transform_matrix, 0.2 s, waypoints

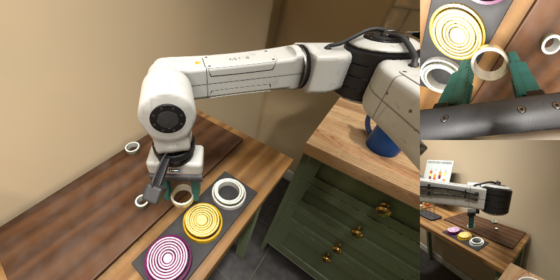R 734 38 74, 0 0 -100, 65 76 0, 51. Base. Camera 507 143 460, 56 -45 -69, -63 -78 0
matrix: -0.760 0.650 0.005 0.734 0.650 0.760 0.002 0.038 -0.002 0.004 -1.000 0.074; gripper: 0.051
base: 0.000 0.000 0.000

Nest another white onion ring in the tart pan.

matrix: -0.852 0.523 0.001 0.725 0.523 0.852 -0.002 0.012 -0.002 -0.001 -1.000 0.073; gripper: 0.047
base: 0.000 0.000 -0.001
